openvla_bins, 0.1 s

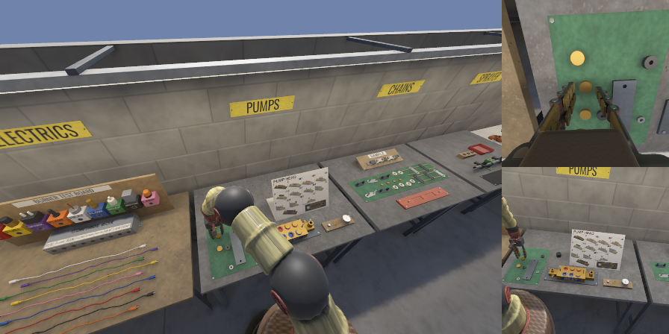R -206 406 1025, 0 72 69, 96 -20 21, 44. Base. Camera 1057, 1 -72 -69

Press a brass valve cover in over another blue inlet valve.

128 128 128 129 128 128 85 128 128 128
